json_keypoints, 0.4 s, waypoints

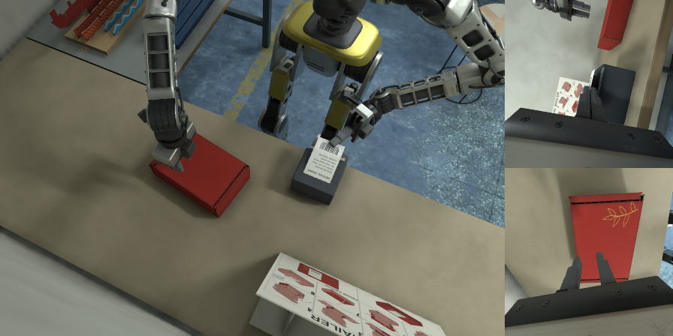R 575 -115 151, 0 0 -100, -99 -13 0, 28. L 294 180 93, 96 -27 0, 0 0 -100, 0. Base. Camera 836 267 990, -36 -24 -90, -53 85 -1
{"right": {"points": [575.4, -115.1, 270.8, 599.3, -112.3, 150.8, 551.7, -118.6, 150.8]}, "left": {"points": [178.6, 212.6, 93.0, 294.0, 179.6, 83.3, 293.9, 179.6, 103.6]}, "base": [0.0, 0.0, 0.000]}

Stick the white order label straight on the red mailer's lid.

{"right": {"points": [575.6, -115.1, 270.8, 599.4, -112.3, 150.8, 551.8, -118.5, 150.8]}, "left": {"points": [178.6, 212.9, 118.5, 294.0, 179.9, 108.9, 294.0, 179.9, 128.9]}}
